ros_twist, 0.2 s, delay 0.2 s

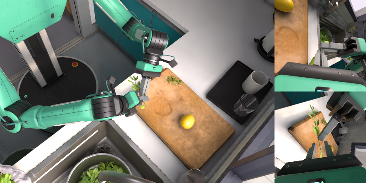R 679 103 143, 13 77 -62, 32 56 77, 30. L 657 126 150, 40 -65 -65, -21 -75 63, 2. Camera 908 -222 935, -30 38 -88, 69 72 7

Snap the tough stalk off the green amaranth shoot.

right_twist: {linear: {x: 0.000, y: 0.002, z: -0.001}, angular: {x: 0.00, y: 0.00, z: 0.00}}
right_gripper: {position: 0.000}
left_twist: {linear: {x: 0.000, y: 0.000, z: 0.000}, angular: {x: 0.00, y: 0.00, z: 0.00}}
left_gripper: {position: 0.005}
